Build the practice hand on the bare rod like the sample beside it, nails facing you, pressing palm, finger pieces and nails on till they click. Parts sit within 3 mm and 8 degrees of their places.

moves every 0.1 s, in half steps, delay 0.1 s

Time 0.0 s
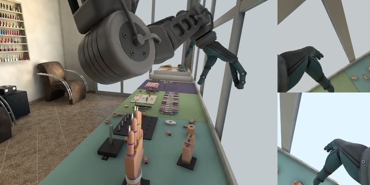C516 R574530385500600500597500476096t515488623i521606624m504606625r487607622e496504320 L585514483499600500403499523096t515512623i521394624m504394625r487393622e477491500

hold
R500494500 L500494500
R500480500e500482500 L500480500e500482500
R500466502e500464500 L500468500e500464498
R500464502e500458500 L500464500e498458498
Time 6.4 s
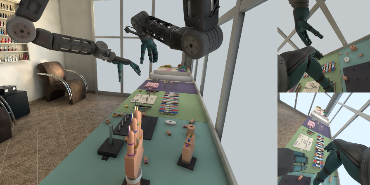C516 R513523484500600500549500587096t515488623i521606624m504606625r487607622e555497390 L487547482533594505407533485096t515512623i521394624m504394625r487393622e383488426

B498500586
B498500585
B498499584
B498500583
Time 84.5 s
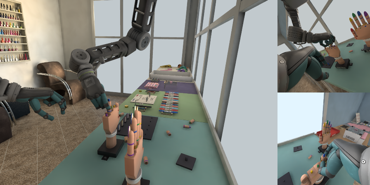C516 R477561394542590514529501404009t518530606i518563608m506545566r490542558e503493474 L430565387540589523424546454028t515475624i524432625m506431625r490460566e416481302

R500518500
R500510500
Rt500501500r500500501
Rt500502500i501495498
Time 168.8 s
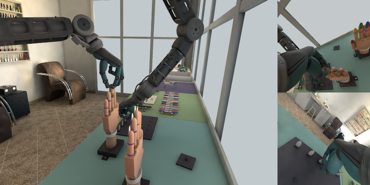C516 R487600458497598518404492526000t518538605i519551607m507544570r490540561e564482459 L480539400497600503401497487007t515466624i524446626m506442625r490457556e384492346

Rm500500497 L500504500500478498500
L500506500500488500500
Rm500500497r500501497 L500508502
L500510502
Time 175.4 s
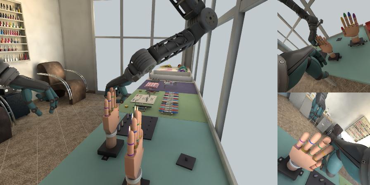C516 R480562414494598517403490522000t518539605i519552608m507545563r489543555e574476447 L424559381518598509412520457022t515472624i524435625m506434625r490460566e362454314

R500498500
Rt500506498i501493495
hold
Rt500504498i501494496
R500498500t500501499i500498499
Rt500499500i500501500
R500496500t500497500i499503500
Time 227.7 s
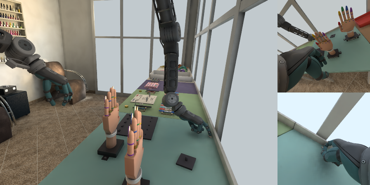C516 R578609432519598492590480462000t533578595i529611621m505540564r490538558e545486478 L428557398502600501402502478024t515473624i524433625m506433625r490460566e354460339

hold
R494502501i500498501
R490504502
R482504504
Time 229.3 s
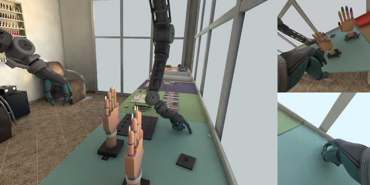C516 R555609438519598492590480462000t533578595i529610621m505540564r490538558e537487482 L428557398502600501402502478024t515473624i524433625m506433625r490460566e354460339

R471500506
R480500504
R486500503
R494498501
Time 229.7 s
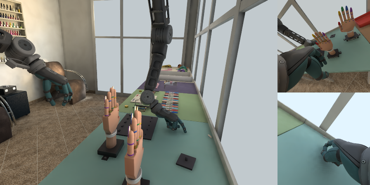C516 R549609439518598492590480462000t533578595i529610621m505540564r490538558e534487483 L428557398502600501402502478024t515473624i524433625m506433625r490460566e354460339

R500492500
R508476498500498502500
R516460497501494506500e518474529
R532460489504486511500
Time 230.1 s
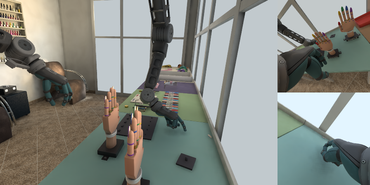C516 R550605439517598492591481463000t533578595i529610621m505540564r490538558e536485484 L428557398502600501402502478024t515473624i524433625m506433625r490460566e354460339

R546466484505478515500
R554470476504476518500e547478502
R551474481504478518500e554480495
R542478485505482513500e543484493
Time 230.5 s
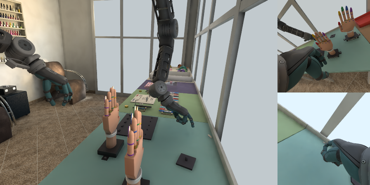C516 R559598435506600498597493477000t533578595i529610621m505540564r490538558e543480488 L428557398502600501402502478024t515473624i524433625m506433625r490460566e354460339

R529484490504486511500
R513492493
R505498497500498502500
R500500500
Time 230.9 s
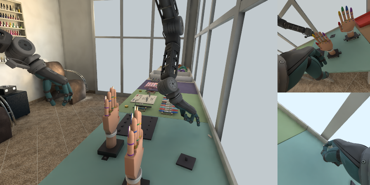C516 R564595434500600500599500485000t533578595i529610621m505540564r490538558e550477487 L428557398502600501402502478024t515473624i524433625m506433625r490460566e354460339

hold
R502500502
R510508500499506494500
R522516497498512490500
R528522496495516487500
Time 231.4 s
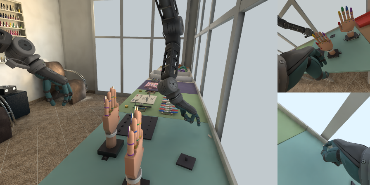C516 R565596434501600500599499484000t533578595i529610621m505540564r490538558e550477487 L428557398502600501402502478024t515473624i524433625m506433625r490460566e354460339

R536524495495520485500
R536526497495520485500
R536526495495520485500
R530522496497516486500
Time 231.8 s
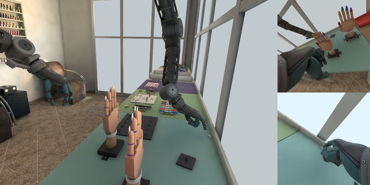C516 R573601433512599496595487471000t533578595i529610621m505540564r490538558e548480484 L428557398502600501402502478024t515473624i524433625m506433625r490460566e354460339

R522516497498512490500
R512508498497508495500
hold
R500500502500500500500
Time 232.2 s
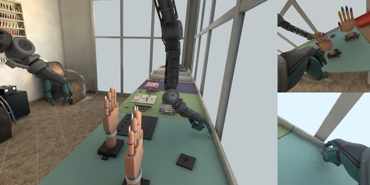C516 R578605432519598492590480462000t533578595i529610621m505540564r490538558e548483481 L428557398502600501402502478024t515473624i524433625m506433625r490460566e354460339

hold
R502502500
R504508499
R508514498
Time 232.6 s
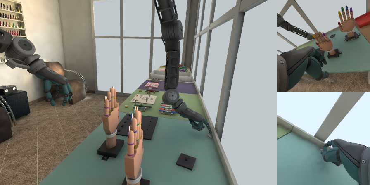C516 R578605432519598492590480462000t533578595i529610621m505540564r490538558e548483481 L428557398502600501402502478024t515473624i524433625m506433625r490460566e354460339

R508516498
R504514497
R500512498
R498510500
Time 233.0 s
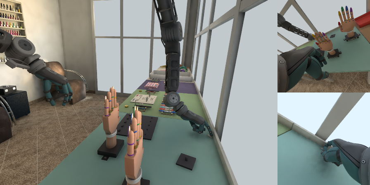C516 R580608431519598492590480462000t533578595i529610621m505540564r490538558e547485478 L428557398502600501402502478024t515473624i524433625m506433625r490460566e354460339

R498506500
hold
R500502500
hold
Ri500498501
R494502501
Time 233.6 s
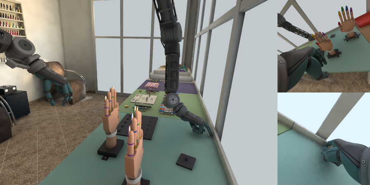C516 R580609432519598492590479462000t533578595i529611621m505540564r490538558e546486477 L428557398502600501402502478024t515473624i524433625m506433625r490460566e354460339

R488502500
R484504501i500497501
R484504501
R484502501i500496501
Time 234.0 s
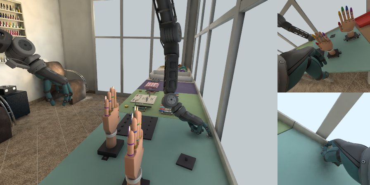C516 R577609432519598492590479462000t533578595i529612621m505540564r490538558e545486477 L428557398502600501402502478024t515473624i524433625m506433625r490460566e354460339

R482502502i499495502
R482502502
R484502501i499495502
hold
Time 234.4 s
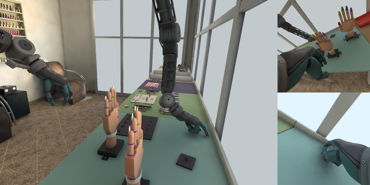C516 R574609432519598492590479462000t533578595i529611621m505540564r490538558e544486478 L428557398502600501402502478024t515473624i524433625m506433625r490460566e354460339

hold
hold
Ri500495502
hold
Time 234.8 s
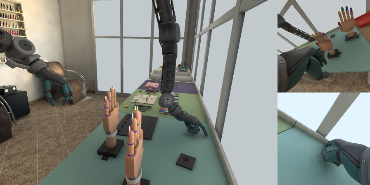C516 R573609432519598492590479462000t533578595i529611621m505540564r490538558e544486478 L428557398502600501402502478024t515473624i524433625m506433625r490460566e354460339

hold
R486502501
R472504502i499495502
R464504501
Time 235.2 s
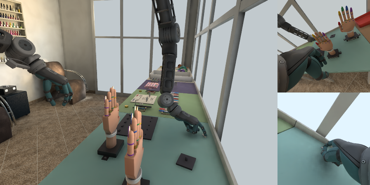C516 R572609432519598492590479462000t533578595i529610621m505540564r490538558e544487478 L428557398502600501402502478024t515473624i524433625m506433625r490460566e354460339

R464504501
R464504503
R464504503
R466502503
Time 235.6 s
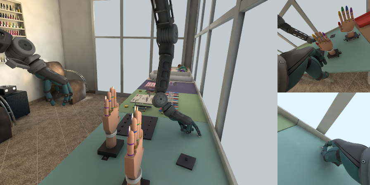C516 R565609432520598492590479462000t533578595i529611621m505540564r490538558e541487479 L428557398502600501402502478024t515473624i524433625m506433625r490460566e354460339

R464504501
R464504501i499494501
R465502501
R478498501
